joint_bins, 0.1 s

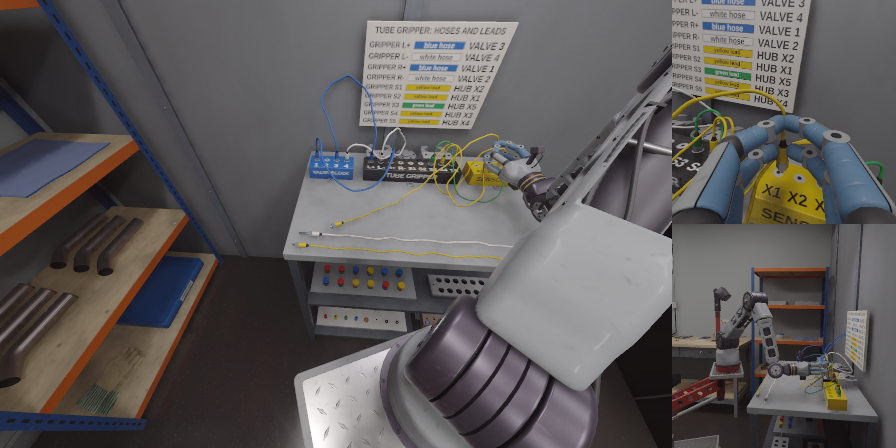R joints 64 49 109 124 80 -81, 755 -515 137, 98 -17 5, -17 -97 16, 0, tips 19 -4 146, 18 5 146, -18 9 145, -18 -13 145. Torso joints 410. Camera 287 166 500, 64 -20 -74, -30 -95 0

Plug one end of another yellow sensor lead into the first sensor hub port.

122 128 130 145 124 131 0 128 128 128 128 128 128 128 128 128 128 128 128 128
